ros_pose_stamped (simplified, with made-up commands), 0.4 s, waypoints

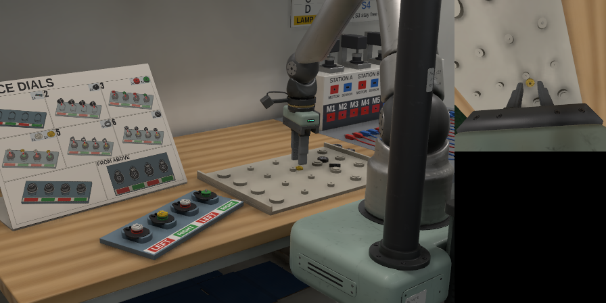R 478 -147 38, 0 0 -100, 95 -31 0, 30. Base. Camera -608 863 507, 77 -56 -29, -59 -81 0
pose: {position: {x: 0.4779, y: -0.1473, z: 0.0382}, orientation: {x: -0.809, y: -0.587, z: -0.002, w: 0.001}}
gripper: {position: 0.0296}
base: {forward: 0.0000, left: 0.0000, turn_left: 0.000}

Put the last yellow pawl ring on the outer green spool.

pose: {position: {x: 0.4775, y: -0.1475, z: 0.0215}, orientation: {x: -0.809, y: -0.588, z: -0.003, w: 0.000}}
